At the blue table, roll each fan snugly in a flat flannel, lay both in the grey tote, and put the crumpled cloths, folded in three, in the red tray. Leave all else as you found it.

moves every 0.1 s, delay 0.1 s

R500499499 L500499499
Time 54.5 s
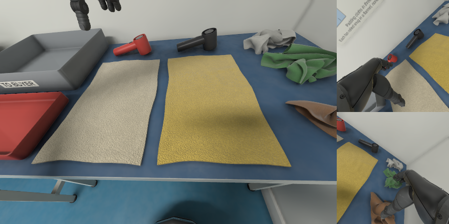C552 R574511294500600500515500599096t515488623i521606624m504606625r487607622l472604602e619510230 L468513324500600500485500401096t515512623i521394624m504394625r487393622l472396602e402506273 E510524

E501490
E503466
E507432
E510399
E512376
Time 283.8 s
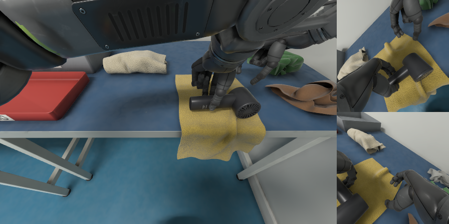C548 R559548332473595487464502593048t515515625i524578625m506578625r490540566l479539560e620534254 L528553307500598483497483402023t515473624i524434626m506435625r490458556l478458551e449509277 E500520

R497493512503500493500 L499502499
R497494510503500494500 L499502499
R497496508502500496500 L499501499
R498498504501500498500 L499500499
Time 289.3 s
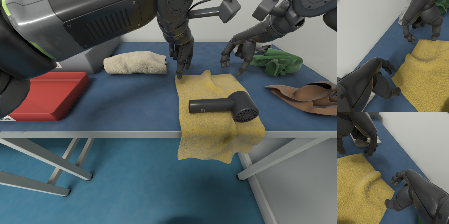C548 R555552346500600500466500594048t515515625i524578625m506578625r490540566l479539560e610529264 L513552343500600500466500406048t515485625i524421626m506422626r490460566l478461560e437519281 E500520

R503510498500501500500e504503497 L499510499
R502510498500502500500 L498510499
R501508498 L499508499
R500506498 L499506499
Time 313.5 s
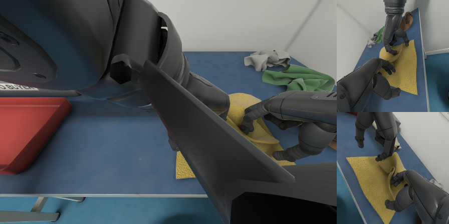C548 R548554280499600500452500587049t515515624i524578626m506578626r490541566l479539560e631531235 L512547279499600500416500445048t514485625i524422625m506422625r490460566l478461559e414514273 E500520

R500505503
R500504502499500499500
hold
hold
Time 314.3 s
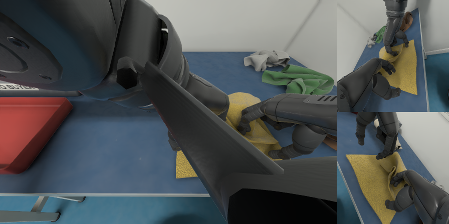C548 R549556281499600501450499586049t515515624i524578626m507579625r490541566l479539560e632532234 L512548279499600500416500445048t514485625i524422625m506422625r490460566l478461559e415515273 E500520

R502502482497500499500 L501502494
R504501480498498499500 L501503493
R505501481499496500500 L500503493
R507497484499492500500 L500504494
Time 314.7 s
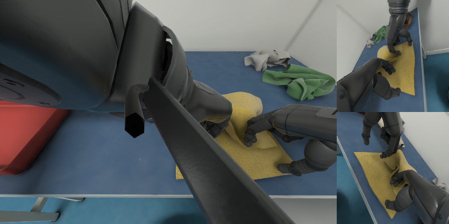C548 R550557274500600498449502586049t515515624i524578626m506579626r490541566l479539560e633533231 L513549277499600500416500445048t514485625i524422625m506422625r490460566l478461559e415514273 E500520

R508492488500489500500 L501504494
R508489492500485500500 L501504494
R508488497500483501500 L501503494
R508490504499482501500 L501503495
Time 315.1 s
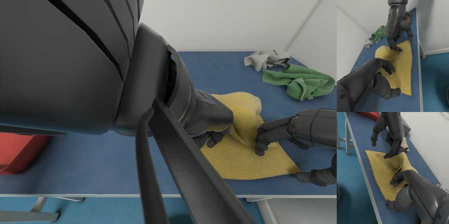C548 R553555270500600498436501576049t515515624i524578626m506579626r490541566l479539560e635536225 L513551275499600500416500445048t514485625i524422625m506422625r490460566l478461559e416514274 E500520

R507493511500483500500 L501503495
R499499499500500500500 L499499499
hold
hold
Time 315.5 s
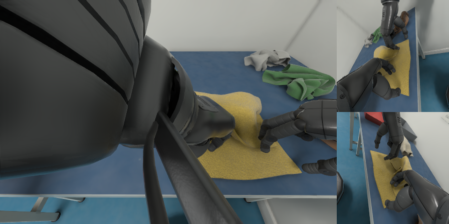C548 R554553271500600498427501569049t515515624i524578626m506579626r490541566l479539560e636537224 L514552274499600500416500445048t514485625i524422625m506422625r490460566l478461559e416514274 E500520

hold
hold
hold
hold
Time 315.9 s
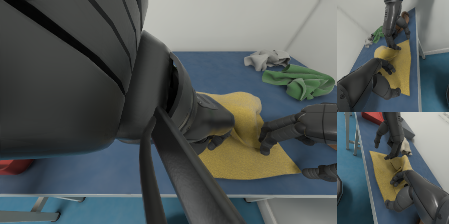C548 R554553271500600498429501570049t515515624i524578626m506579626r490541566l479539560e636537224 L514551274499600500416500445048t514485625i524422625m506422625r490460566l478461559e416514274 E500520

Re500504505
Re499501501
hold
hold
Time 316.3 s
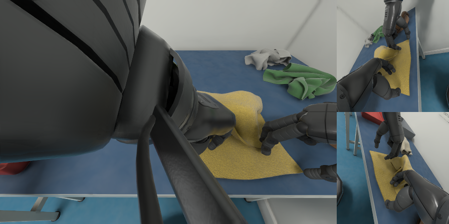C548 R554553271500600498429501570049t515515624i524578626m506579626r490541566l479539560e636537224 L514551274499600500416500445048t514485625i524422625m506422625r490460566l478461559e416514274 E500520

hold
hold
hold
R499500500 L499500500
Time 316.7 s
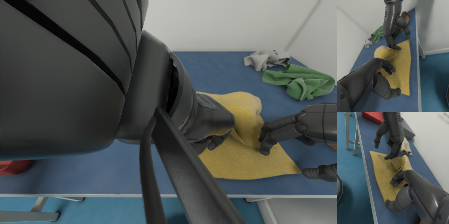C548 R554553271500600498429501570049t515515624i524578626m506579626r490541566l479539560e636537224 L514551274499600500416500445048t514485625i524422625m506422625r490460566l478461559e416514274 E500520

Re501494496 L499501500e499498499
R499501499e501488491 Le498494497
Re501482487 Le497488494
R499500498e501481487 L499500498e497488493
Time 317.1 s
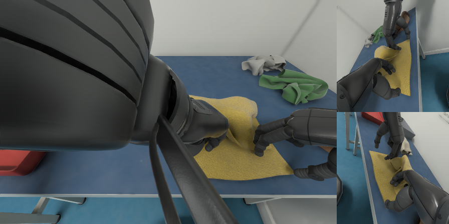C547 R554558274500600498429501570049t515515624i524578626m506579626r490541566l479539560e636540225 L514556277499600500416500445048t514485625i524422625m506422625r490460566l478461559e416518276 E500520

Re501480488 Le497488493
R499499500e501481489 L499499499e498488493
R500499499e500484491 L499499499e499490494
R500498499e500489494 L499498499e499493496
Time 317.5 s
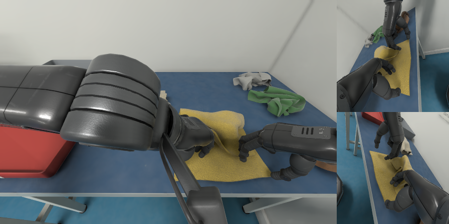C543 R554571281500600498429501570049t515515624i524578626m506579626r490541566l479539560e636545228 L514569284499600500416500445048t514485625i524422625m506422625r490460566l478461559e415525281 E500520

hold
hold
hold
hold
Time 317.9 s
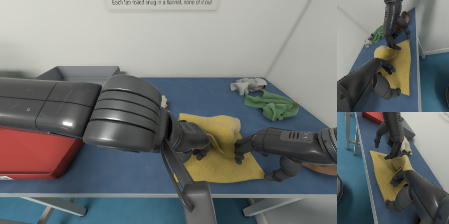C542 R554574283500600498429501570049t515515624i524578626m506579626r490541566l479539560e637545229 L513572286499600500416500445048t514485625i524422625m506422625r490460566l478461559e414527282 E500520

hold
R500500499501499500500t500501500i500499500m500498500 L500500498
R501503500501497500500t500503500i500498500m500498499 L500502499
R502507501502496500500t501509499i500495499m500495498r500500498l500500498 L500505498500501500500
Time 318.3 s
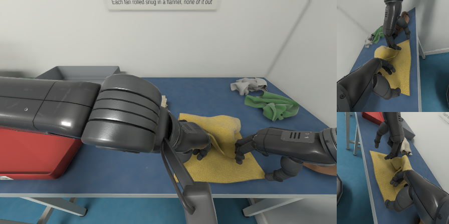C542 R554574283500600498428501570048t515515624i524578626m506578626r490541566l479539560e637545228 L514572286499600500416500445048t514485625i524422625m506422625r490460566l478461559e414527282 E500520

R502508501502496499500t500502500i500498500m500498500r500499500l501500500 L500506498500502500500
R501509500i500501500m500500501 L501508497500503500500
R500508499r500500501l500500501 L501509497
R499506500i500501500 L501509497500502499500
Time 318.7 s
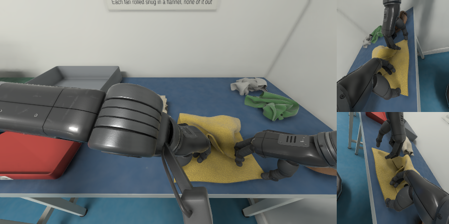C542 R555578284500600500425500567042t515519624i524576625m506576625r490540566l479539560e637547227 L514575286499600500415499447048t514485625i524422625m506422625r490460566l478461559e415528282 E500520

R500502502 L501508498500502499500
R500500507 L500506499
R501499510 L500504499500501500500
R501499511 L500502498
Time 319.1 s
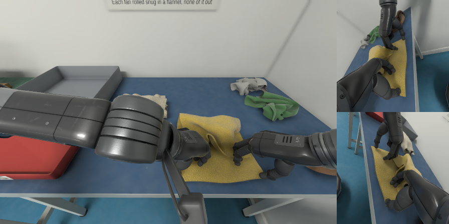C542 R556579286500600500425500567043t515518624i524576625m506576626r490540566l478539560e637547227 L515578285500600500414500449048t514485625i524422625m506422625r490460566l478461559e415531283 E500520

R501498508m501501500
R501498505 L499500499
hold
hold
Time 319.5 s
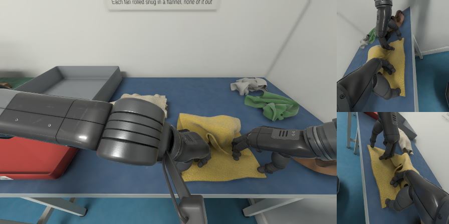C542 R556579289500600500425500566044t515518624i524576625m507576625r490540566l478539560e637547229 L515579285500600500414500449048t514485625i524422625m506422625r490460566l478461559e415531283 E500520

hold
hold
Rm499501499
L500498499
hold
Rm500500501
L499498499
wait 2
R499499498 L498500500
R498500496500500501500 L498501500
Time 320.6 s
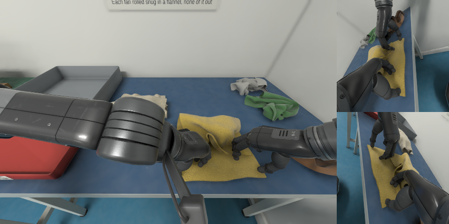C542 R556579289500600500425500567044t515518624i524576625m506577626r490540566l478539560e637547229 L515579285500600500414500449048t514485625i524422625m506422625r490460566l478461559e415531283 E500520

R498500495
R498500496 L499501499
hold
hold
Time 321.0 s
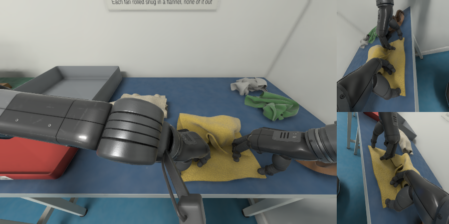C542 R556580288499600500425499567044t515518624i524576625m506577626r490540566l478539560e637547228 L515579285500600500414500449048t514485625i524422625m506422625r490460566l478461559e415532283 E500520

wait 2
R499500499 L499500499
R499502499t501499500m500499499 L499502499
R499503499 L499503499
R499503499 L499504499
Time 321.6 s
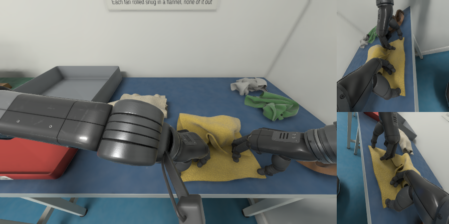C542 R556580288499600500425499567044t515518624i524576625m506577625r490540566l478539560e637547228 L515580285500600500414500449049t514485625i524422625m506422625r490460566l478461559e415532283 E500520

Rt501499501
Lt501499500
Rm500500501 Lm500500501
hold
Rm501500501
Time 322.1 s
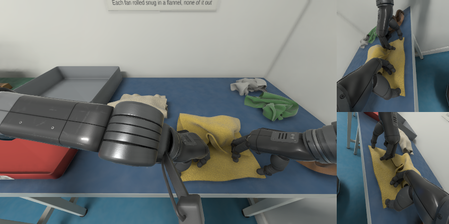C542 R556580288500600500425499567044t515517625i524576625m506576625r490540566l478539560e637548228 L515580286500600500414501449048t514485624i524422625m506422625r490460566l478461559e415533284 E500520

hold
R500503498
Ri500501500
hold
Rt501505500i500495500m500494500 Lt501495500i500505500m500505500
R499502499 L499502499
R499502499499500499500t500506500 Lm500505500
Rt500501500i500495500m500494500 Lt500494500i500505500m500506500
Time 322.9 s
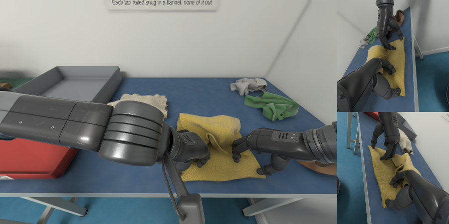C542 R556580288500600500425499567041t515518625i524573625m507574626r490540566l478539560e637548228 L515580286501600500414501449046t515484625i524423625m506423626r490460566l478461559e415533284 E500520

Ri500495500m499494499 Li500505500
R500502498i500494500m499499499 Lt500495500i500506500m500501500
Ri499494499 Lt500494500i500506500m500501499
Ri499493500m500501500 Li500506500
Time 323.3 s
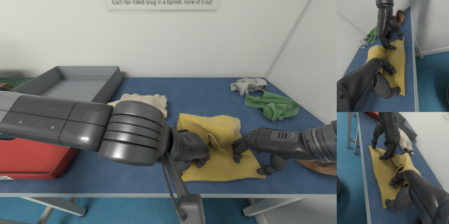C542 R556580288500600500425500567039t514517625i524571626m506572625r490540566l478539560e637547229 L515580286501600500414501449042t515482625i524427626m507424626r490460566l478461559e415532284 E500520

Rt501510498i499494498m500496499l501500499 Lt500493499i500507499
Rt502523495i498488497m500490497r500500498l501501498 L499503499t500498499i500508499m500501500
Rt504535489i498481494m500484494r500500497l501500497 L499503499500501500500t501491498i499506498m500504499
Rt504532489i498482495m499485495r500500497l501500497 Lt502478495i498510497m499510497r500500498l501500498
R500501499i498486496m499488497r500500497l501500497 L498503498t503466489i498515495m499516495r500500497
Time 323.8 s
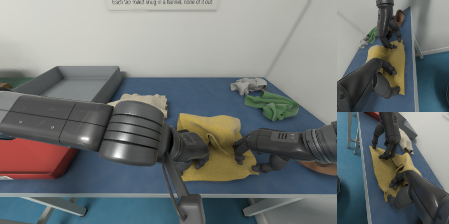C542 R556580288500600500425500567010t516537621i523562624m506563622r490540564l479539558e637547229 L515580286501600500414501450037t515480624i524432625m507424625r490460566l478461559e415533284 E500520

R499501499t502512495i498488496m500493499r500500497 Lt503467488i498515495m499516495l501499497
R499502499t502511495i498486496m500494499r500500497l500500498 Li498512497m500512497r500500497
Rt502512494i498485495m500494498r500500497l500500498 L499501499t502486494i498512497m500508498r500500497l501499498
Rt502513494i498484495m500493498l500500498 L499502499t502485493i498514496m500508498l500500498
